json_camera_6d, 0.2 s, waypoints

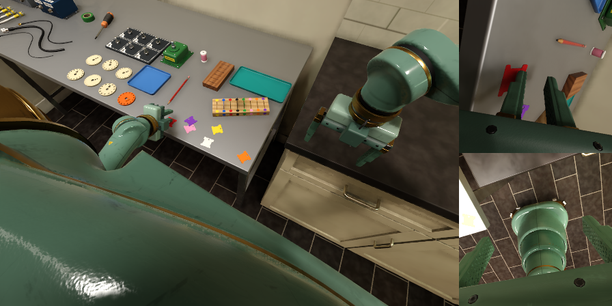R 237 -12 446, 0 48 88, 85 47 -25, 110. L -225 -138 734, 24 -39 89, 18 -88 -44, 23. Camera 606, 0 -47 -88
{"right": {"position": [0.237, -0.012, 0.446], "rotation": [0.533, -0.744, 0.402, 0.846, 0.469, -0.253], "gripper": 0.110}, "left": {"position": [-0.225, -0.138, 0.734], "rotation": [-0.954, -0.264, 0.140, 0.181, -0.882, -0.435], "gripper": 0.023}}

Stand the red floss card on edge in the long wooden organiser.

{"right": {"position": [0.236, -0.013, 0.446], "rotation": [0.533, -0.744, 0.402, 0.846, 0.469, -0.254], "gripper": 0.110}, "left": {"position": [-0.240, -0.109, 0.721], "rotation": [-0.888, -0.406, 0.216, 0.280, -0.850, -0.447], "gripper": 0.024}}
